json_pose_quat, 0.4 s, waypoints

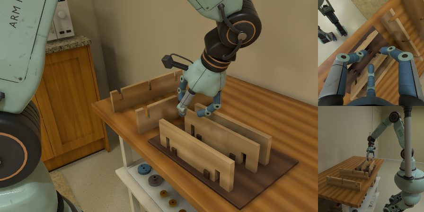R 337 146 990, -23 44 -87, 82 57 7, 42, tips 0 -19 146, 29 17 147, -29 17 146. Base. Camera 116 -414 1315, 23 86 -46, 95 -29 -7
{"arm": {"position": [0.337, 0.146, 0.990], "rotation": [0.207, -0.442, -0.860, -0.147], "gripper": 0.042, "thumb": [0.000, -0.019, 0.146], "index": [0.029, 0.017, 0.147], "middle": [-0.029, 0.017, 0.146]}, "base": [0.000, 0.000, 0.000]}

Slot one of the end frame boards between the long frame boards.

{"arm": {"position": [0.329, 0.107, 0.977], "rotation": [0.238, -0.542, -0.787, -0.174], "thumb": [0.000, -0.019, 0.147], "index": [0.029, 0.017, 0.146], "middle": [-0.030, 0.017, 0.146]}}
